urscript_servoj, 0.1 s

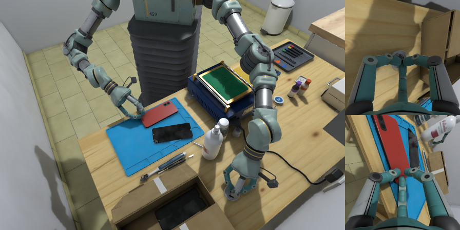R joints 40 37 -57 106 -116 46 -156, 502 -5 28, 29 84 -47, 91 -8 42, 10, tips 0 -13 147, 11 6 147, -11 7 146. L joints 73 36 -71 38 -109 59 -36, 750 400 26, 55 -16 -82, 79 -22 58, 5, tips 0 10 133, 10 -6 132, -9 -5 133. Torso joints 266. Camera 982 256 730, -57 -15 -81, -22 98 -2
servoj([0.7064, 0.6454, -0.9919, 1.8567, -2.0264, 0.7973, -2.7162]) # right
rq_move(237) # right
set_thumb([0.000, -0.013, 0.147]) # right
set_index([0.011, 0.006, 0.147]) # right
set_middle([-0.011, 0.007, 0.146]) # right
servoj([1.2654, 0.6324, -1.2318, 0.6641, -1.9105, 1.0323, -0.6359]) # left
rq_move(245) # left
set_thumb([0.000, 0.010, 0.133]) # left
set_index([0.010, -0.006, 0.132]) # left
set_middle([-0.009, -0.005, 0.133]) # left
set_torso([0.266])

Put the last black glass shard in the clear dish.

servoj([0.7043, 0.6437, -0.9945, 1.8507, -2.0238, 0.7987, -2.7186]) # right
rq_move(225) # right
set_index([0.012, 0.006, 0.147]) # right
set_middle([-0.022, 0.004, 0.149]) # right
servoj([1.2655, 0.6313, -1.2335, 0.6688, -1.9135, 1.0319, -0.6282]) # left
rq_move(255) # left
set_thumb([0.000, 0.007, 0.130]) # left
set_index([0.005, -0.003, 0.129]) # left
set_middle([-0.004, -0.002, 0.129]) # left
